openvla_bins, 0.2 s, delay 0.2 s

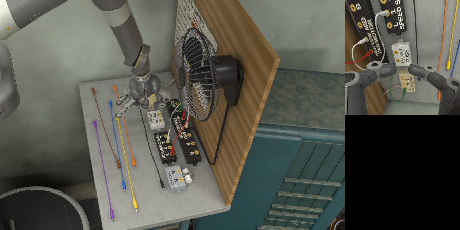R -82 -31 1500, 12 60 79, -99 11 7, 20, tips 0 -23 157, 30 125 157, 0 20 160, -30 125 157. Base. Camera 1211, 7 -68 -73

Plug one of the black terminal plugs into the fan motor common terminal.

131 152 109 102 99 101 33 128 128 128 128 128 128 128 128 128 128 128 128 128 128 128
